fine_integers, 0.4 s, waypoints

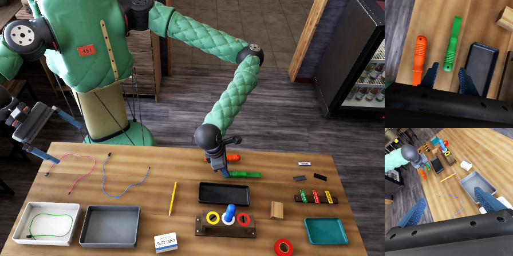R 630 -254 313, 52 56 -64, 60 -77 -19, 110. L 830 211 59, 22 35 -91, 84 -54 0, 45. Camera 1210 -227 949, -53 37 -76, 54 84 4
63001,-25371,31296,-24074,-7109,-10083,11000,82975,21075,5890,-25322,-13896,-5454,4537

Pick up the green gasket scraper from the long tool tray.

63010,-25377,31283,-24079,-7116,-10095,11000,83446,21726,2002,-25377,-13784,-5458,4537
